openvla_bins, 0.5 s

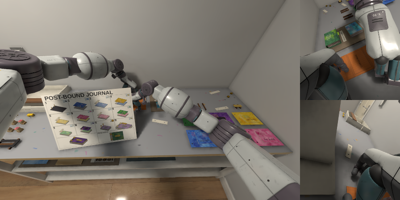R -135 68 754, -9 72 69, -95 -26 15, 33, tips 24 21 138, 24 95 139, 9 54 93. L -167 -28 820, -20 84 51, -97 -9 -23, 80, tips 21 14 152, 22 -119 155, 8 -54 93. Base. Head 5 43. Camera 571, 0 -73 -68

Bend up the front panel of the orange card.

127 106 116 129 122 122 71 128 127 129 128 128 128 128 128 128 128 128 128 128 128 128 172 128 128 128 128 127 128 128 128 128 128 128 128 128 128
